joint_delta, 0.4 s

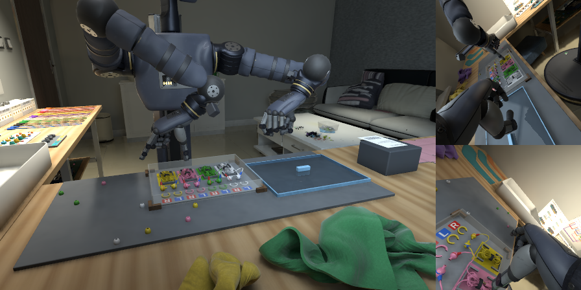R joints 109 0 -126 97 111 -101 172, 415 -90 75, -14 -16 -98, 1 -99 16, 72, tips 15 -12 123, 15 105 124, 6 44 74, -10 41 66, -21 39 60. L joints 56 66 -53 109 108 -75 -52, 441 239 105, 0 0 -100, -2 100 0, 11, tips 17 -28 107, 17 -65 108, 7 -44 74, -10 -40 66, -21 -39 59. Torso joints 550. Base. Camera 1110 -147 324, -91 28 -30, 29 96 -2

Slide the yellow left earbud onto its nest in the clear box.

R533508496619326552364470t500521502i500479502m500500500r500500500l500500500 L500500500500500500500499t500500500i500500500m500500500r500500500l500500499 B500500500
